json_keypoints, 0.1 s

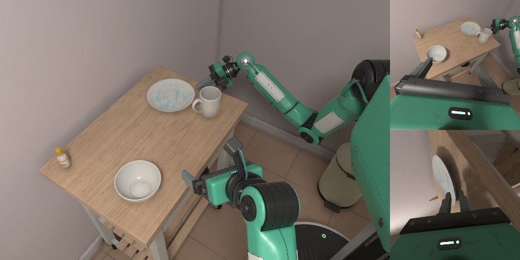R 526 -581 914, 85 17 -50, -49 -10 -86, 19. L 520 -25 1178, 39 -71 -58, -91 -40 -13, 110. Camera 561 339 1743, -1 -64 -77, -100 1 0
{"right": {"points": [424.9, -601.4, 974.7, 536.2, -579.0, 931.1, 516.7, -583.1, 897.1]}, "left": {"points": [473.2, 60.7, 1247.9, 461.2, -50.6, 1169.8, 579.3, 1.1, 1186.3]}}

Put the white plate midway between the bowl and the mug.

{"right": {"points": [442.6, -597.4, 966.5, 553.9, -575.0, 923.0, 534.5, -579.2, 888.9]}, "left": {"points": [473.2, 60.8, 1247.8, 461.2, -50.5, 1169.7, 579.4, 1.1, 1186.3]}}
